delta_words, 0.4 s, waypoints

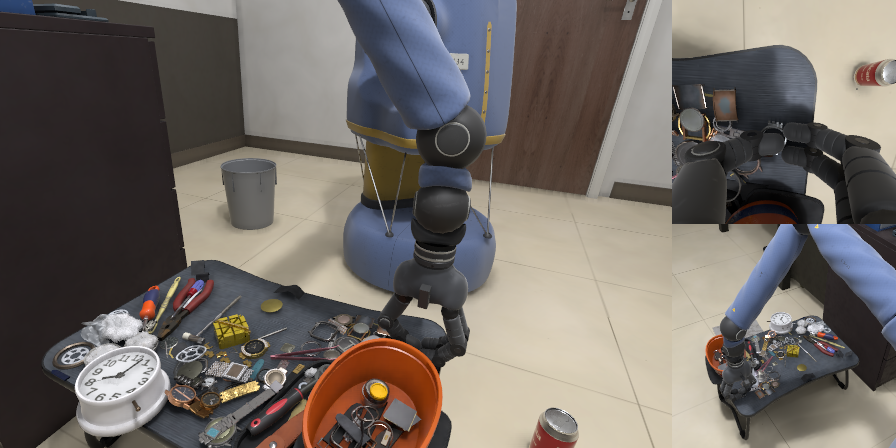R 156 451 496, 1 100 0, 91 -1 -41, 0, tips 0 -11 158, 15 8 159, -15 8 160. Camera 717, 1 40 91, 100 -3 0

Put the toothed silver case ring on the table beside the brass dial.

R left 15 up 32 away 19 tipaway 0 open 1t500503498i500497499m500496497
